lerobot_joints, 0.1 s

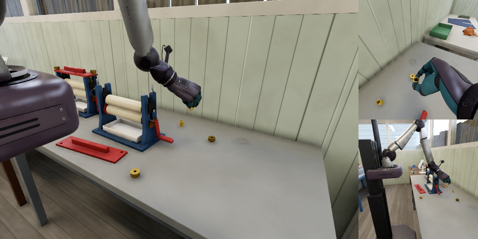R joints -4 50 -1 111 62 -36 25, 587 -62 170, 53 11 -84, 21 -98 0, 5, tips 16 32 124, 16 60 125, 6 45 63, -10 43 56, -22 41 51. Torso joints 828. Base. Camera -14 -364 397, 79 47 -40, 52 -86 2
{"j1.pos": -4.0, "j2.pos": 49.8, "j3.pos": -0.9, "j4.pos": 111.5, "j5.pos": 62.0, "j6.pos": -36.0, "j7.pos": 24.9, "grip.pos": 5, "thumb_x.pos": 15.5, "thumb_y.pos": 32.2, "thumb_z.pos": 123.8, "index_x.pos": 15.6, "index_y.pos": 59.7, "index_z.pos": 125.1, "middle_x.pos": 6.4, "middle_y.pos": 44.8, "middle_z.pos": 62.8, "ring_x.pos": -10.0, "ring_y.pos": 42.9, "ring_z.pos": 55.8, "little_x.pos": -21.8, "little_y.pos": 41.3, "little_z.pos": 50.9, "t1.pos": 827.6, "forward.pos": 0.0, "left.pos": 0.0, "turn_left.pos": 0.0}

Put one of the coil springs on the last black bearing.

{"j1.pos": -10.5, "j2.pos": 41.4, "j3.pos": 1.9, "j4.pos": 118.9, "j5.pos": 78.0, "j6.pos": -41.6, "j7.pos": 19.9, "grip.pos": 0, "thumb_x.pos": 16.2, "thumb_y.pos": 42.1, "thumb_z.pos": 120.8, "index_x.pos": 17.5, "index_y.pos": 50.3, "index_z.pos": 121.6, "middle_x.pos": 6.3, "middle_y.pos": 44.3, "middle_z.pos": 63.1, "ring_x.pos": -10.2, "ring_y.pos": 43.2, "ring_z.pos": 55.7, "little_x.pos": -21.2, "little_y.pos": 40.9, "little_z.pos": 51.4, "t1.pos": 827.3, "forward.pos": -0.1, "left.pos": 0.0, "turn_left.pos": 0.0}
